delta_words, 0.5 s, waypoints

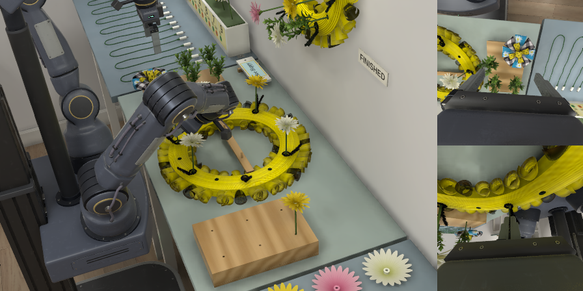R -224 1047 1443, -65 68 34, -44 3 -90, 1. L -293 902 1723, 0 100 0, -32 0 95, 110. Base. Camera 1136, -6 61 79, 99 10 0

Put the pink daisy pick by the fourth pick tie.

R down 1 tipaway 0 open 25 L right 0 tipaway 0 B500500500
